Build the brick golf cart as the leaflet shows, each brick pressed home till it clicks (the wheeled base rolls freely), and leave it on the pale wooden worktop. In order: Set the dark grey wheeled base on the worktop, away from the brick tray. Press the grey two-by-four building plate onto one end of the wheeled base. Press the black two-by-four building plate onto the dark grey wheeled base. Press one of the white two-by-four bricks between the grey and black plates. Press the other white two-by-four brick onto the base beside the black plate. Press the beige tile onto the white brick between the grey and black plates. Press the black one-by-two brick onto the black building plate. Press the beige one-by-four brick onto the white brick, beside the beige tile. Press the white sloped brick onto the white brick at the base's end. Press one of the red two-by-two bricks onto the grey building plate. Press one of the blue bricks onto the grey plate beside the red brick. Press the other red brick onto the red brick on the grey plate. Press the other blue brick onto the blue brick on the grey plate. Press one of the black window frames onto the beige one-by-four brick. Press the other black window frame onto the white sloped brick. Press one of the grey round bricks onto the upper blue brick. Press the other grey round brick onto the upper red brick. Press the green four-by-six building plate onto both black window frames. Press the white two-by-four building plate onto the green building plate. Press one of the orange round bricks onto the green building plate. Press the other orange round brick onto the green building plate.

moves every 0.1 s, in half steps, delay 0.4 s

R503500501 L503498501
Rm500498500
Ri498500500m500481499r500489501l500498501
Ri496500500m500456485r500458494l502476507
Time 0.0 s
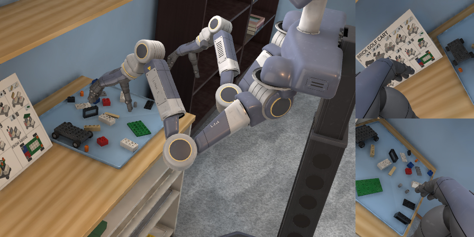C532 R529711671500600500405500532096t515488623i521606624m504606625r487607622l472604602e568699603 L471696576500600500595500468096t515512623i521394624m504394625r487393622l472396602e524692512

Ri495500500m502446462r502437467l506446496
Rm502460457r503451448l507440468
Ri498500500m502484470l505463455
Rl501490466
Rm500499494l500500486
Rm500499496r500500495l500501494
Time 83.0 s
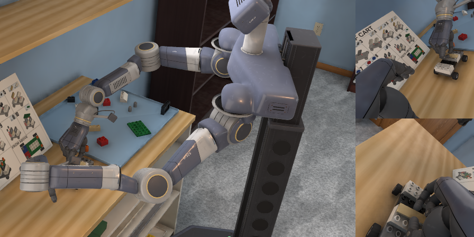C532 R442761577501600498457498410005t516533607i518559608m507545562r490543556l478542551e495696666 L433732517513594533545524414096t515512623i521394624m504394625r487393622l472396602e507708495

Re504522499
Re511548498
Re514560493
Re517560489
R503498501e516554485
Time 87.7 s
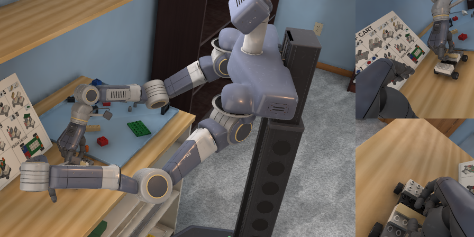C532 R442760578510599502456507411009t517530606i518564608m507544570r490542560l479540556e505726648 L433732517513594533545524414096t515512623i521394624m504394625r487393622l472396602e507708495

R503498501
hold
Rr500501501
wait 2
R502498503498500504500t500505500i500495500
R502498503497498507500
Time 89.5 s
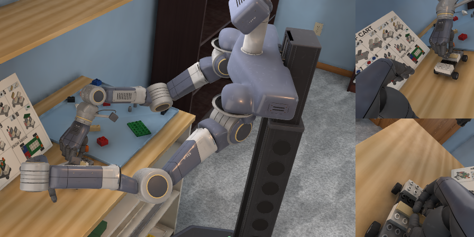C532 R442761578499600498457497410000t518538605i519554607m507543574r490540566l479539559e509731651 L433732517513594533545524414096t515512623i521394624m504394625r487393622l472396602e507708495

R505526504t500503499i500496500m500500497r500500497l501500497
R506516506t501508497i501492498
R506506506t502511495i502490496m500500497r500500497l501500497
R505496504t501509496i501492497m500500497r500500497
R504492502t501508497i501494498m500500497l500500498
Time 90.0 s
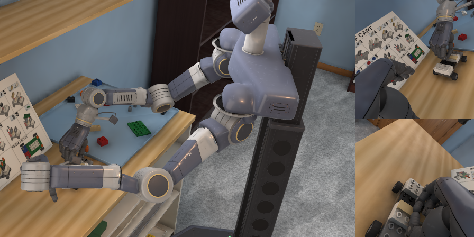C532 R442762578497600496457495410000t518539603i520554604m507543573r490540565l479539559e510732651 L433732517513594533545524414096t515512623i521394624m504394625r487393622l472396602e507708495

R504490502t500505498i500497499m500500497r500500497l500500498
Rt499497502i498505503m499500506r499500505l500500504
Rt500497502m499500504
R501500502m500500503r500501504
R501498502t500495501i499505500m500500502r500500502
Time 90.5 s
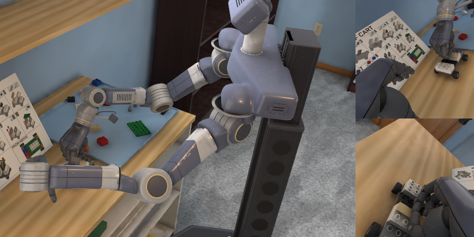C532 R442761578499600498457497410000t518541604i520551605m507543568r491540561l479539555e509732651 L433732517513594533545524414096t515512623i521394624m504394625r487393622l472396602e507708495

R503492501t500488501i499512500m500500502
R502484503t499482501i498518500
R499476510500502500500m500501501
R495474525500506500500t499492501
R486486555500512500500t500497499
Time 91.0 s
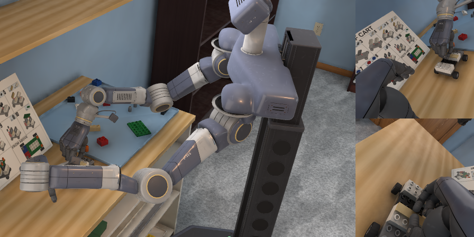C532 R442761578499600498457497410000t517536606i518558608m506543573r490540566l479539559e509731651 L433732517513594533545524414096t515512623i521394624m504394625r487393622l472396602e507708495

R477500582500518500500t500499499
R474506596500522500500
R473506601500522500500
R471506602500522500500
R472508600500524500500
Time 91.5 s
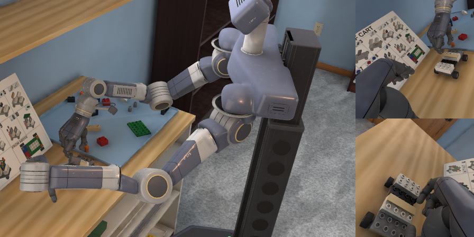C532 R440756587499600498451498413025t517519607i517575608m506544574r490540566l479539559e509731654 L433732517513594533545524414096t515512623i521394624m504394625r487393622l472396602e507708495

R473508601500524500500
R471506602500522500500
R471506602500522500500e506492532
R473508601501522502500e505490533
R475508600501522502500
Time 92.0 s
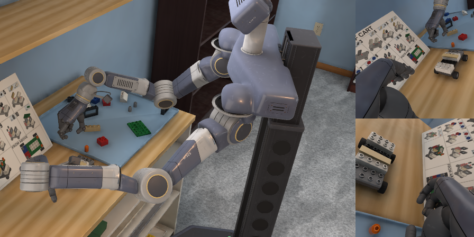C532 R432759615498600498433497426025t516519606i517575608m506544574r490540566l479539559e514734664 L433732517513594533545524414096t515512623i521394624m504394625r487393622l472396602e507708495

R476506602500524500500
R477506604500524500500
R479506602501522502500
R483506602501522502500
R487508604500524500500
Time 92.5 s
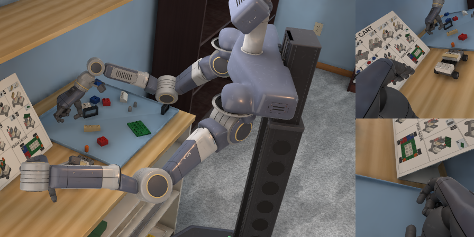C532 R424761640498600498420497440025t516519606i517575608m506544574r490540566l479539559e517733672 L433732517513594533545524414096t515512623i521394624m504394625r487393622l472396602e507708495

R487506604500524500500
R490506602500522500500
R492506601501522502500
R495506591503520501500
R498504570502516499500
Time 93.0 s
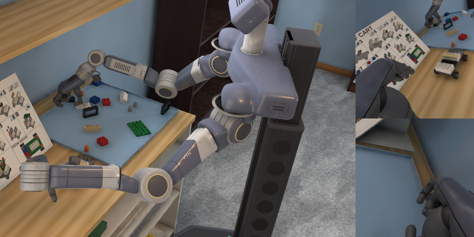C532 R418763672498600498408497462025t516519606i517575608m506544574r490540566l479539559e517730678 L433732517513594533545524414096t515512623i521394624m504394625r487393622l472396602e507708495

R499502546500510500500
R501500523501506502500
hold
hold
hold
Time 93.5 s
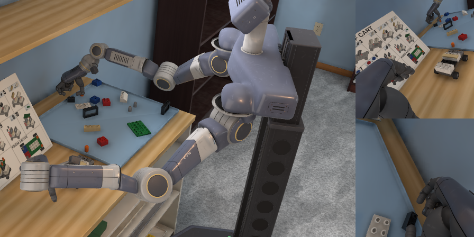C532 R416765696498600499402498479025t516519606i517575608m506544574r490540566l479539559e516724683 L433732517513594533545524414096t515512623i521394624m504394625r487393622l472396602e507708495

hold
hold
R503500498
hold
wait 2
R502512499
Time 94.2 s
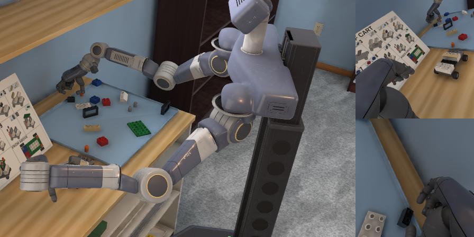C532 R416765698497600500402497481025t516519606i517575608m506544574r490540566l479539559e516724684 L433732517513594533545524414096t515512623i521394624m504394625r487393622l472396602e507708495

R503526501499498498500
R504530499
R502524499
R502514499
hold
hold
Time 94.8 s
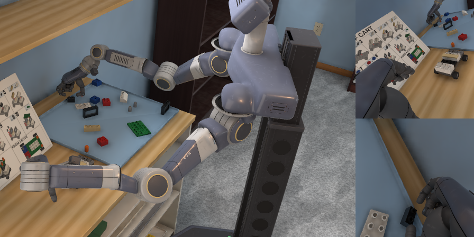C532 R416769698498600499402498480025t516519606i517575608m506544574r490540566l479539559e516724683 L433732517513594533545524414096t515512623i521394624m504394625r487393622l472396602e507708495

Rt500504500i500496500
Rt500505500i500495500
Ri500495500
Ri501495500
Ri501495500
Ri500499500
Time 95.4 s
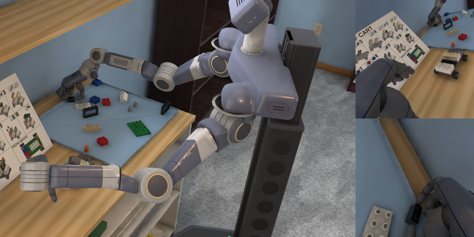C532 R416772698498600499402498480024t516520606i516574608m506544574r490540566l479539559e516724683 L433732517513594533545524414096t515512623i521394624m504394625r487393622l472396602e507708495

Rt500501499i500498499m500500499r500500499
Rt501503499i501496498m500500497r500500497l500500498
Rt501505498i501494497
Ri501495498m500500497r500500497l501500497
Rt500506498i501493498m500500497r500500497
